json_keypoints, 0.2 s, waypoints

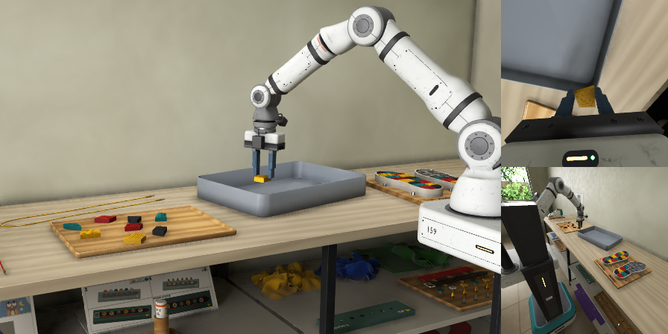R 328 -564 126, 1 -1 -100, -50 87 -1, 39. Base. Camera 1224 1017 492, -47 -86 -19, -88 47 1
{"arm": {"points": [327.3, -563.2, 246.2, 342.6, -589.7, 126.5, 313.6, -538.8, 125.9]}, "base": [0.0, 0.0, 0.000]}

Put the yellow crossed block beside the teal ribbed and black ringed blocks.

{"arm": {"points": [268.4, -565.6, 246.9, 283.9, -589.4, 127.1, 254.0, -543.4, 126.6]}}
